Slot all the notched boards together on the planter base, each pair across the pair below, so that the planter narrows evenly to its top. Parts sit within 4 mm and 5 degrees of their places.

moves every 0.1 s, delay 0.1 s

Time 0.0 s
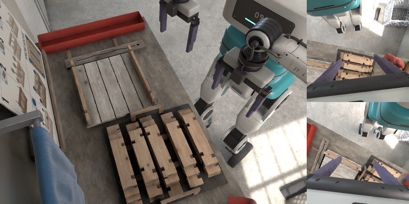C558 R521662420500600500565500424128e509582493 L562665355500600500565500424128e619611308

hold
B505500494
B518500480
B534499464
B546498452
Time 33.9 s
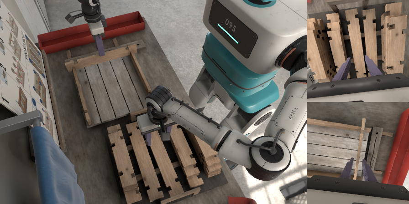C558 R443698441499600499464500593034e485617502 L504710341500600500406500465057e564637297

L499516501
L499520501500499500500
L500521500
L501519500
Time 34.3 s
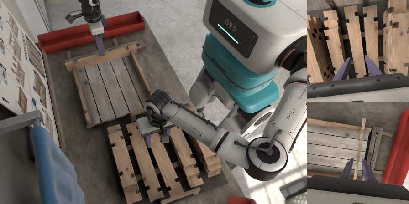C558 R443698441499600499464500593034e485617502 L504716341500600500407500464057e564640297

L500515500
L499508500
L500503500
hold
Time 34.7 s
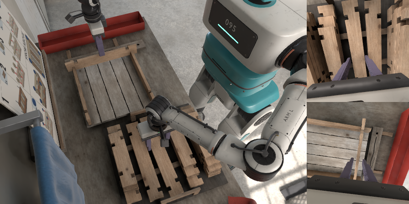C558 R443698441499600499464500593034e485617502 L504722341500600500407500464057e564643298

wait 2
L500500500500500500460
L500500500500500500460
L500500500500500500460
hold
L500500500500500500490
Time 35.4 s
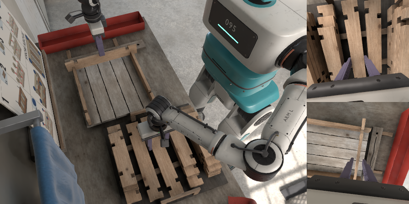C558 R443698441499600499464500593034e485617502 L504722341500600500407500464050e564643298

L500500500500500500490
R500500499 L500498500500500500490
R504499495499500499500 L500489500e501492498
R509497489497500498500 L500477500e501486497
R514496483494500498500 L500464500e499481498
R517495479492500497500 L500455501500499499500e498478499
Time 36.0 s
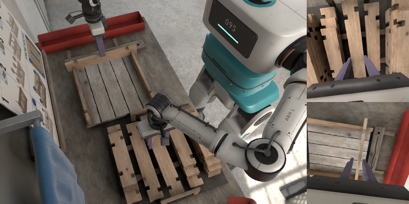C558 R445698438501600496464504593034e485617503 L504716341500600500407500464050e564638297

R520493474491500496500e501499502 L499456504501494497500e495480502
R523492469490501496500 L497464507503487494500e490485507
R526492467489501496500 L494478511505480491500e486492511
R527492467489500495500 L493490515507476489500e483500514
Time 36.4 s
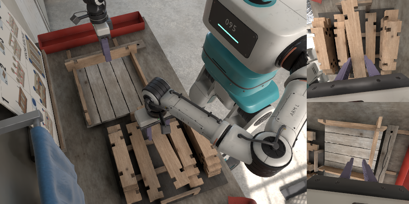C558 R453695427505599484465517592034e485617503 L503700343504600502411505455050e562632298

R526491466488500495500 L493495517509474489500e486503512
R527491465488501495500 L492495516509474491500
R527490466488501495500 L491494516510474492500
R527490466488500496500 L491495517511474493500
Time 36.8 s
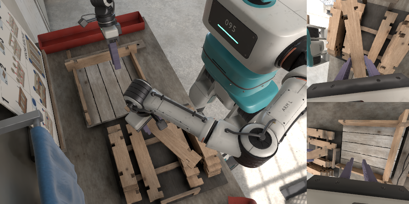C558 R465691413512594468467534588034e485618503 L500696349516597519436525427050e557632303

R526490466488500496500e498501497 L490495518512474494500
R527490466488501495500e498498496 L489494517513474495500
R526490466488501495500e497501495 L488493517513474496500
R526490467489500496500 L488493516513474497500
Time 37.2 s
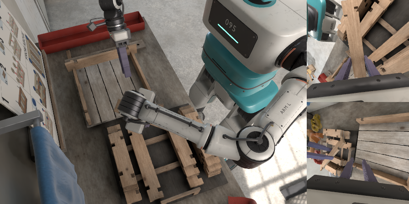C558 R478687396518585450471553580034e484618501 L495693358512589544476546414050e558638302

R525491469489500496500 L487493516514474499500
R522491472490501496500 L487493515514474500500
R518493477492501497500 L487493514512476501500
R514494482493500498500 L488494512511480502500
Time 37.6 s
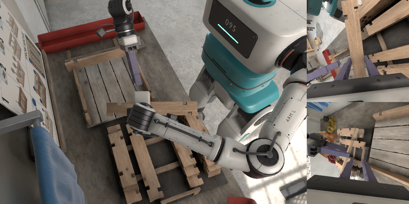C558 R487683384522576439475565572034e482620499 L490691364495579561506561421050e564642298

R510495487495500498500 L492496508508485502500e515505491
R507497492497500499500 L495497505505490502500
R504499496498500500500 L497498502
R501500499 L499500501501499500500
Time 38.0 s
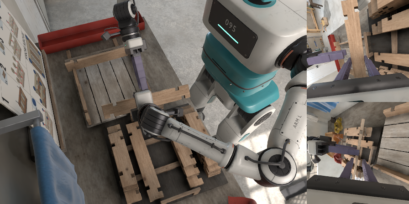C558 R492681378523571433476570567034e481620497 L486689368476571566523570433050e571645294

hold
hold
hold
hold
R502506495
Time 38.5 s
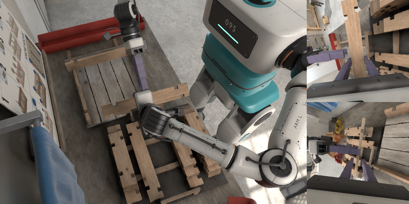C558 R492681378523571433477571567034e481620497 L486689368476571567523571433050e571645294

R503511490
R504515487
R505516486
R504514488
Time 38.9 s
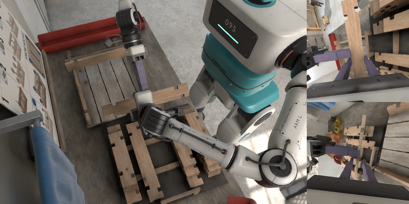C558 R494687372523571433477571567034e479621490 L486689368476571567523571433050e571645294

R503510491500500500466
R502505495
hold
hold
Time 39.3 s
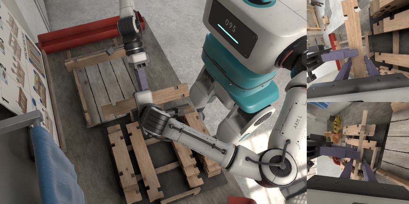C558 R495690370523571433477571567020e477622487 L486689368476571567523571433050e571645294

hold
hold
L500499499500500500523
hold
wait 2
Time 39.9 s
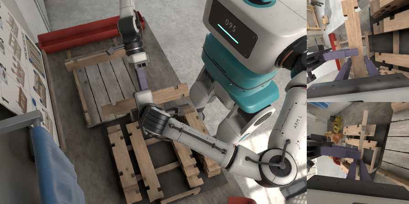C558 R495690370523571433476571567011e477622487 L486689368476571567523571433066e571645294

L501500499
L502495495
R499499500 L505490490500501500490
R497500501502500501500 L511487485498504499500
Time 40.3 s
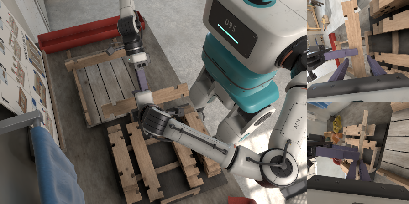C558 R495690370523571433477571567011e477622487 L487687367476571567523571433073e572644293

R494501503505500502500e500488493 L518488483496509498500
R492501504508500503500e499485489 L526496486492516498500
R489502504510500503500 L532505489489522498500
R487503505512500504500 L534509491488525498500
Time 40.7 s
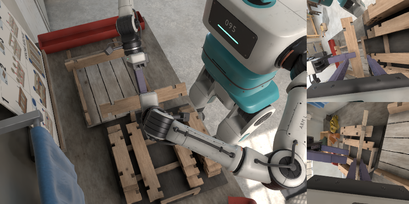C558 R492690371522576438475565571011e477618485 L494684361486575564514566426073e573641292

R485504507514499505500 L534510491487526499500
R483503508516499506500 L534510491487526501500
R483502509517499506500 L533509490487525502500e498489500
R482502509516500507500 L532509490488525503500
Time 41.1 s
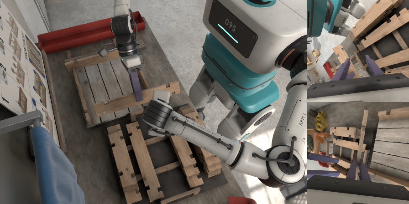C558 R486691374517588456470547583011e476612476 L509688357508586550484551415063e571638293

R480502509516500507500 L531508490488525504500
R477502510517499506500 L531509490489525505500
R475502511516499506500 L530508489489525506500
R474502511514499506500 L529508489490525507500
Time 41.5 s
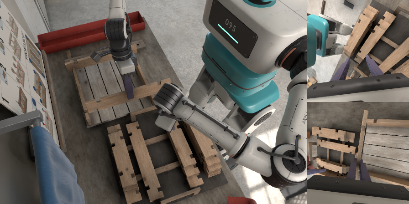C558 R477692378508597479466522591011e477607464 L522692352517594528449533420063e573635291

R475503510513499505500 L528508491491525508500
R482508507509499504500 L528508491492525509500
R490513504505500503500 L527507491493524510500e520496492
R495514502502500502500e500503493 L524507493494522509500e522497491
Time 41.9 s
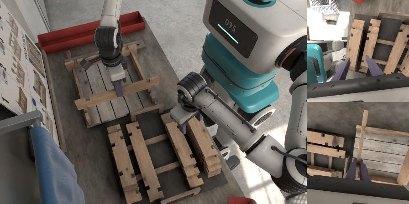C558 R467695382501600499463502593011e478607454 L536696347510599507417512446063e582633287

R499513501e499502495 L519507495496518507500e519500492
R500511500500500500500 L512510497498512505500
R500508500 L507513498499506502500
R500504499 L503509499
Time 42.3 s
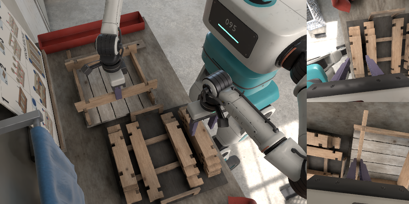C558 R466700383500600500464500593011e478608452 L543699345500600500406501466063e587634285

L500503500
hold
hold
hold
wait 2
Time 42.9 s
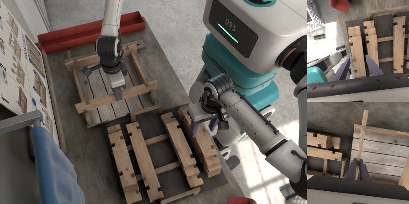C558 R466701382500600500464500593011e478608452 L544701345501600500406501467063e588635285

R500502500 L499503500
R500505500 L499505501500500501500
R500509500 L500507501
R500511500 L500508501
R499511500 L499509500
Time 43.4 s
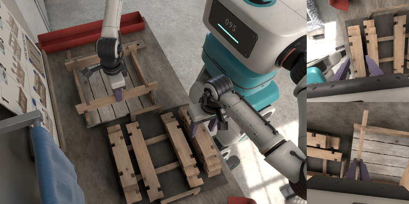C558 R466704382501600500464500593011e477609452 L543703346500600500406500467063e588636285

R499511500 L499509500
R500511500 L500507500
R500510500 L500505501
L500503500
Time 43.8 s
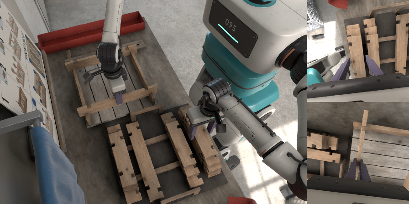C558 R466709382501600500464500593011e477612451 L543707346500600500406500467063e588638285

R500502500500500500500
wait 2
R500502500500500500523 L500500500500500500460
L500500500500500500460
L500500500500500500460
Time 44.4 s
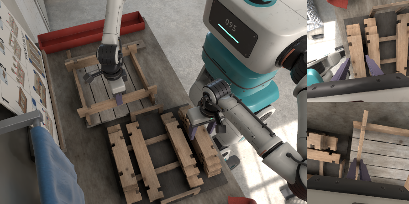C558 R466709382501600500464500593011e477613451 L543707346500600500406500467063e588639285

hold
hold
hold
hold
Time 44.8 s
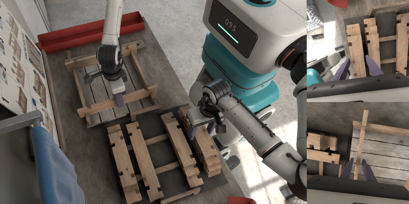C558 R466710382501600500464500593034e477613450 L543707346500600500406500467063e588639285

hold
L500500500500500500460
L500500500500500500490
R500499500 L497496499500500500490
R500497500 L492490497500500500490
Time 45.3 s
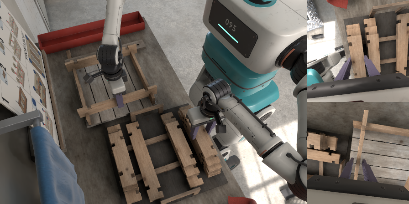C558 R466710382501600500464500593034e477613450 L543707346500600500406500467049e588638285

R500494500 L479489493
R500493500 L464493488
R500492500 L452498484
R500491501 L445500481
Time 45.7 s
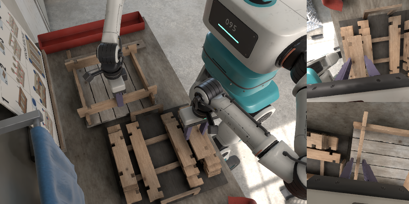C558 R466708382501600500464500593034e477612451 L534704342500600500406500467049e584637286

R500490500 L446502481e475499511
R500490500 L453507484e476499512
R500490500 L467516489
R500490500 L485526494
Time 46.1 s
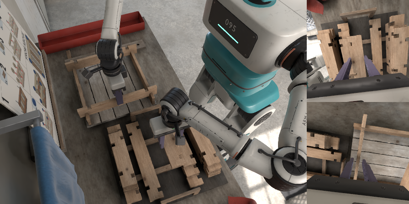C558 R466704382501600500464500593034e477610452 L512705335501600500406501467049e573637291

R500491500 L496531498
R500493500 L500531500
R500495500 L500526500
R500495500 L500518500
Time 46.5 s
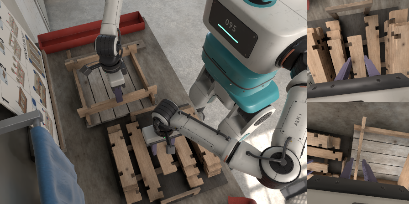C558 R466700382501600500464500593034e478608453 L508717334500600500406500467049e571643293

L500510500500500500513
hold
R500500500
hold
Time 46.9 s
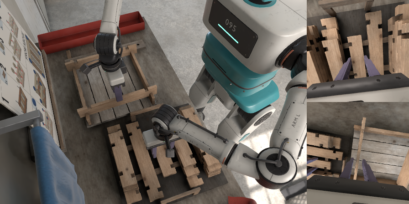C558 R466698382501600500464500593034e478608453 L508722333500600500406500467049e571645294

hold
hold
L501494500
L501482500
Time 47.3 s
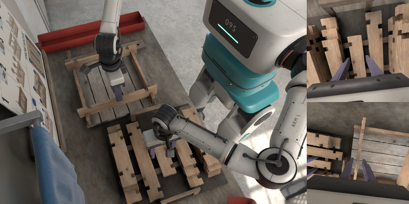C558 R466698382501600500464500593034e478608453 L508722334500600500406500467062e571645294

L500468500
L499457500e498478498
L491458497e495477500
L475467492
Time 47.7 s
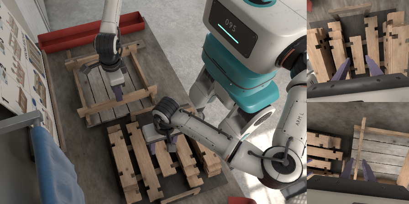C558 R466698382501600500464500593034e478607453 L508710334499600500406499467062e571639292

L459480487
L446491483
L444498482
L448500484
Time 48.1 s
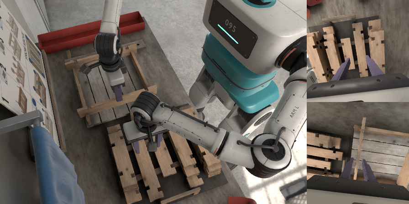C558 R466698382501600500464500593034e478608453 L489700327501600501406501467062e557634303

L459502487
L473504491
L485504494
hold
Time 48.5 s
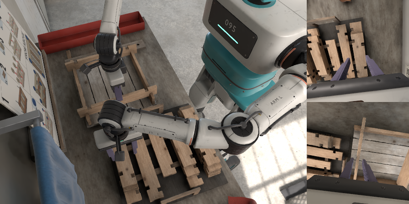C558 R466699383501600500464500593034e478608453 L475700323501600501406501467062e549634312

hold
hold
hold
hold
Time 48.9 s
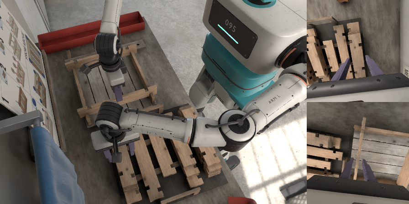C558 R466698382501600500464500593034e478608453 L473701322500600500406500467062e548634313

L500506500500501500500
L501512500e499502500
L501517500
L500517500
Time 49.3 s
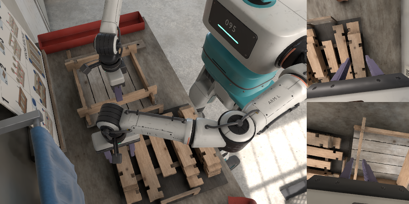C558 R466698382501600500464500593034e478608453 L473704322500600500405500468062e548635313

L500516500
L499511500500500500460
L500506500500500500460
L500502500500500500460
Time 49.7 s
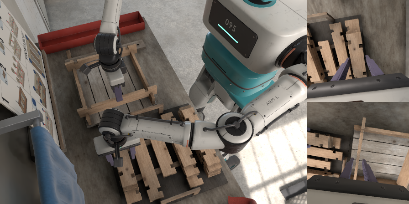C558 R466699382501600500464500593034e478608453 L473710322500600500405500468062e548638314

hold
L500500500500500500460
L500500500500500500490
L501499500500500500490
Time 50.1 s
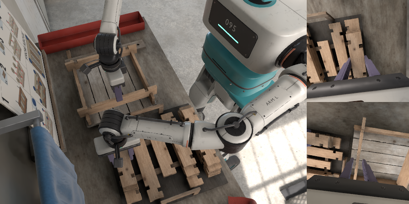C558 R466699382501600500464500593034e478608453 L473711322500600500405500468050e548638314

L506493502500500500490
L514487504
L530489509
L545496514
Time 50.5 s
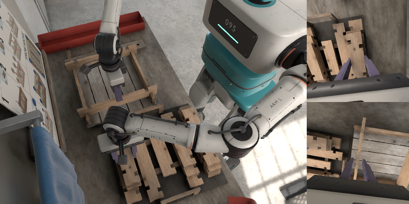C558 R466699382501600500464500593034e478608453 L478707324499600500405499468050e550637310

L554500518e536500467
L557501519501499499500e535500472
L551507516e530504479
L539514513e521506487
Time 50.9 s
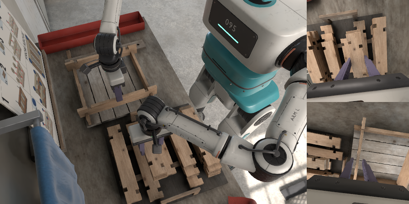C558 R466698382501600500464500593034e478607453 L501707331498600499406498467050e566637296

L522523507
L507527502
L501523500
L499514501500500500513
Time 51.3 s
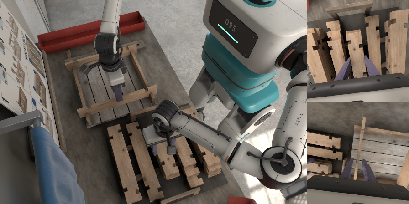C558 R466699382501600500464500593034e478608453 L509718333500600500405500467050e572643293

L499506501
L500502500
hold
hold
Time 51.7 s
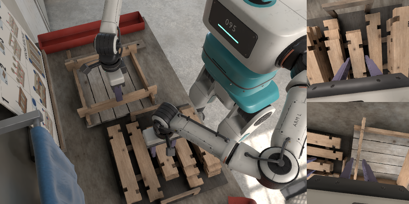C558 R466698382501600500464500593034e478608453 L508720333500600500406500467063e571643293

hold
L500498500
L500488500
L498477500500500500495
L488470501
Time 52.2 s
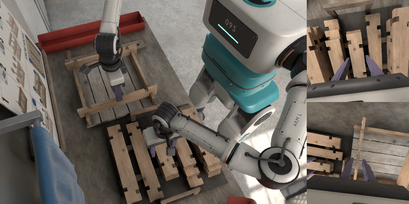C558 R466699382501600500464500593034e478608453 L508718333500600500406500467063e571643293

L476470503
L464481504
L459494505500501500500
L467502504
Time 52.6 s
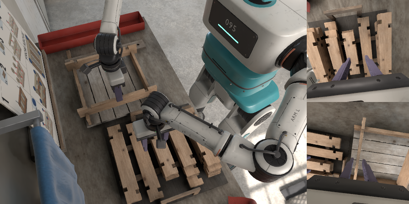C558 R466698382501600500464500593034e478608453 L499706334500600500406500467058e564638297

L479504502
L490503500
hold
hold
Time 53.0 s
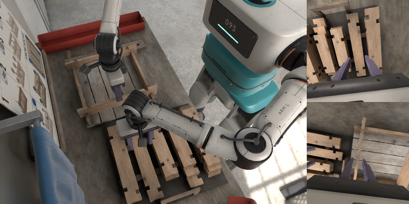C558 R466698382501600500464500593034e478608453 L489707335500600500405501468058e557638303

hold
hold
hold
hold
L500507501e500499500
